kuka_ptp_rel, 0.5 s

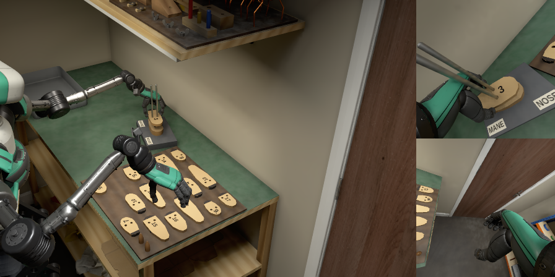R joints 92 70 -60 101 -110 89 -141, 524 -361 348, 1 0 -100, 98 -21 1, 61, tips 15 9 124, 21 85 126, 4 85 125, -12 86 122, -28 88 109. L joints 52 43 -14 53 49 -64 -14, 629 516 101, 2 0 -100, -100 -5 -2, 47, tips 15 -15 124, 23 -78 126, 6 -75 125, -10 -43 55, -22 -42 51. Torso joints 297. Base. Camera 329 -1376 1248, 24 80 -56, 96 -27 3

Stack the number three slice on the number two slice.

R: PTP_REL {A1 0.01, A2 -0.06, A3 -0.01, A4 -0.04, A5 -0.03, A6 0.01, A7 0.00}
R: GRIP(62.1)
L: PTP_REL {A1 -0.94, A2 -1.18, A3 0.03, A4 -2.59, A5 0.19, A6 2.78, A7 -1.58}
L: GRIP(31.9)
